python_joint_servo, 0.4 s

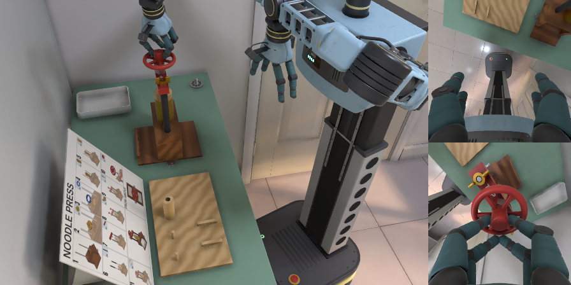R joints 116 58 -104 93 102 -108 84, 463 -338 384, -13 -13 -98, 64 -77 1, 22, tips 19 -19 130, 19 19 131, -19 6 126, -19 -7 126. L joints 123 18 -89 115 -57 87 7, 286 -14 412, 0 0 -100, 0 -100 0, 112, tips 19 66 131, 19 -66 131, -19 -66 131, -19 66 131. Torso joints 842. Base. Camera 866 692 1083, -35 -61 -71, -87 49 1
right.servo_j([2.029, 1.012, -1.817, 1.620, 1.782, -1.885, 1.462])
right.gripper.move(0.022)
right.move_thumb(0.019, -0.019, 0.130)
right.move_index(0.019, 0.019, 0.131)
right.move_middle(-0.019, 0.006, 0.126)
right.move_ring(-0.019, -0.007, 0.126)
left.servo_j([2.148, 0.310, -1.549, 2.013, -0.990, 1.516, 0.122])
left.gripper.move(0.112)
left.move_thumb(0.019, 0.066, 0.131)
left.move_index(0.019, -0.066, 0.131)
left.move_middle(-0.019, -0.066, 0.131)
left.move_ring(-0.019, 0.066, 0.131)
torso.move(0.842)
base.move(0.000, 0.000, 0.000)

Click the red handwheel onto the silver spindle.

right.servo_j([2.003, 1.017, -1.825, 1.626, 1.768, -1.857, 1.460])
right.gripper.move(0.007)
right.move_thumb(0.019, -0.008, 0.126)
right.move_index(0.019, -0.001, 0.123)
right.move_middle(-0.019, 0.001, 0.124)
right.move_ring(-0.019, -0.003, 0.124)
left.servo_j([2.146, 0.308, -1.551, 2.006, -0.991, 1.518, 0.117])
